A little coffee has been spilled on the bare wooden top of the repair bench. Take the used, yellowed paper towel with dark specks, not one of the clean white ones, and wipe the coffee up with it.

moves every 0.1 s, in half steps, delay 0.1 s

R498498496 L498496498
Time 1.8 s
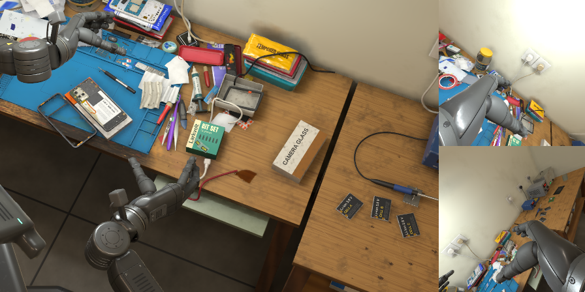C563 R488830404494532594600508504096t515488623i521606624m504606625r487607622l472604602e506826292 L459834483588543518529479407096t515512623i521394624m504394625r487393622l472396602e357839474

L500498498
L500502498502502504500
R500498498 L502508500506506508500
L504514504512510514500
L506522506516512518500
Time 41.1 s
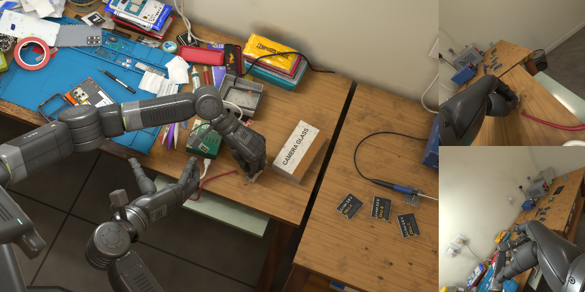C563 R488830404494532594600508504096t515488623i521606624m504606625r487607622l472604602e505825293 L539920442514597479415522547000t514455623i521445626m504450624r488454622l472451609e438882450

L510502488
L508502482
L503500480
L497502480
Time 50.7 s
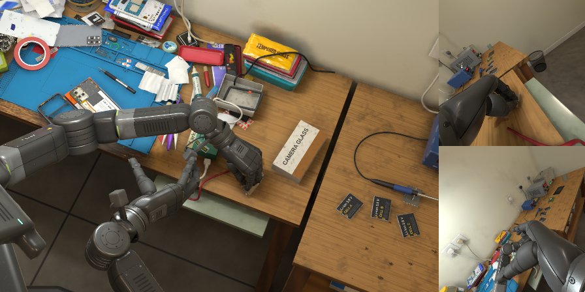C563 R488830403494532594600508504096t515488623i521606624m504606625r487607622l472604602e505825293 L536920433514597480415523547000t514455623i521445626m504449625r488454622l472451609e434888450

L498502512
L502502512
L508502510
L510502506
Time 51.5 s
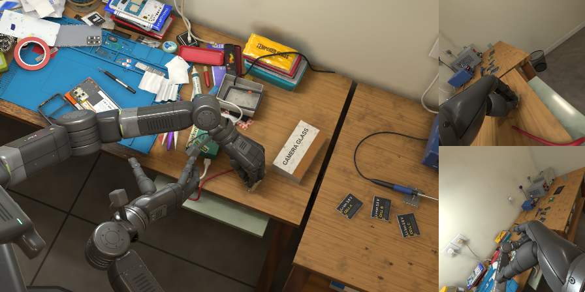C563 R488830404494533594600508504096t515488623i521606624m504606625r487607622l472604602e505825293 L538920435514597480415522547000t514455623i521445626m504450624r488454622l472451609e436886449

L494500484
L488500488
L486502492
L486502498
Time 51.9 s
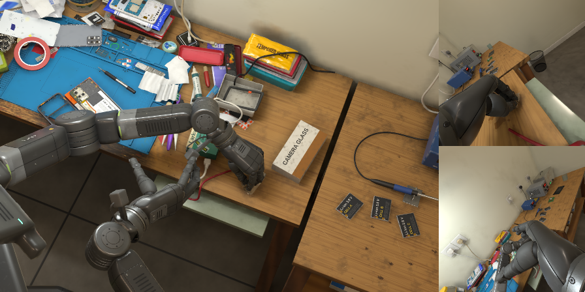C563 R488830403494532594600508504096t515488623i521606624m504606625r487607622l472604602e505825293 L537920433514597480415522547000t514455623i521445626m504450624r488454622l472451609e434887450

L490502504
L494502508
L498502512
L502502512
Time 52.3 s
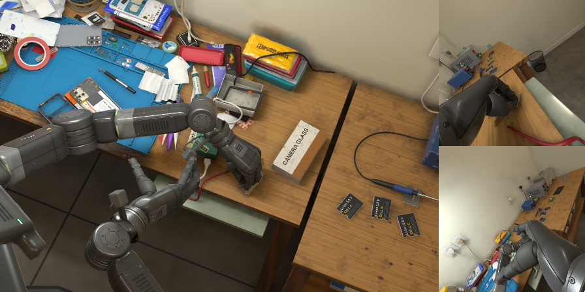C563 R488830403494532594600508504096t515488623i521606624m504606625r487607622l472604602e505825292 L536920433514597480415523547000t514455623i521445626m504449625r488454622l472451609e433888450

L508502510
L512502506
L512500500
L508500496
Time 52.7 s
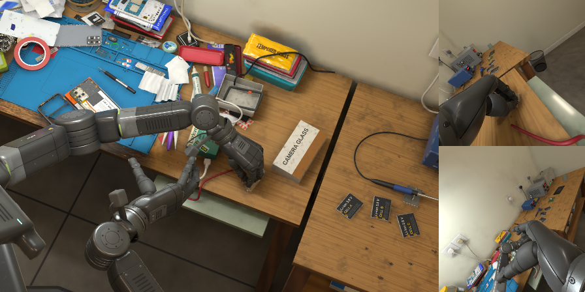C563 R488830404494532594600508504096t515488623i521606624m504606625r487607622l472604602e505825293 L538920435514597480415522547000t514455623i521445626m504450624r488454622l472451609e436886449

L502502490
L498502486
L492500484
L488502486
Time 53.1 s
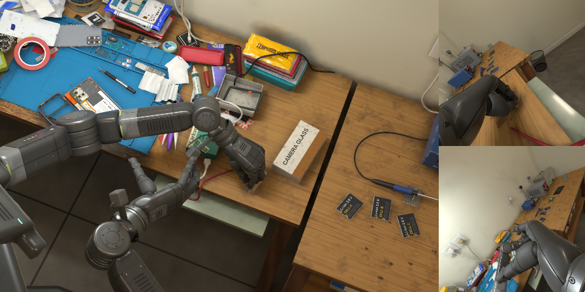C563 R488830404494533594600508504096t515488623i521606624m504606625r487607622l472604602e505825293 L538920433514597480415522547000t514455623i521445626m504450624r488454622l472451609e435887449

L486502492
L486502498
L490502504
L494502508
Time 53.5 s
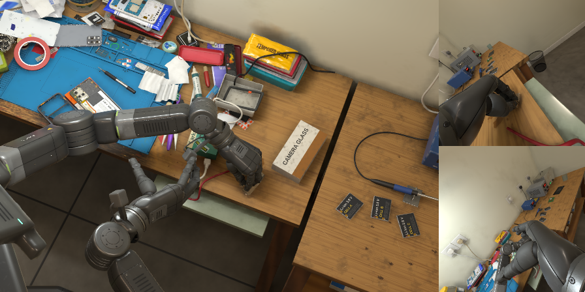C563 R488830403494532594600508504096t515488623i521606624m504606625r487607622l472604602e505825292 L536920433514597480415523547000t514455623i521445626m504449625r488454622l472451609e433888450

L498502512
hold
L494502498
L488502488
